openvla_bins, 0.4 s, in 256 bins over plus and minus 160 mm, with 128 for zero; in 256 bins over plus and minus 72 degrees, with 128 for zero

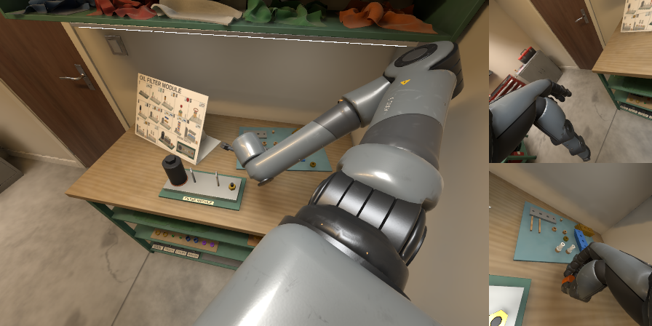R 60 24 681, 0 67 74, 60 -59 54, 10, tips 17 31 123, 24 57 124, 6 59 125, -14 43 56. L -548 212 307, 0 67 74, 74 50 -45, 96, tips 17 13 122, 29 -106 123, 6 -107 125, -18 -107 121. Base. Head -48 48. Camera 624, 0 -67 -74

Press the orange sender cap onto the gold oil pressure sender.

64 141 111 128 127 127 0 128 135 123 128 125 126 128 125 126 128 128 128 128 128 128 128 128 128 255 128 128 128 128 128 128 128 128 128 128 128 128 128 128 128 128 128
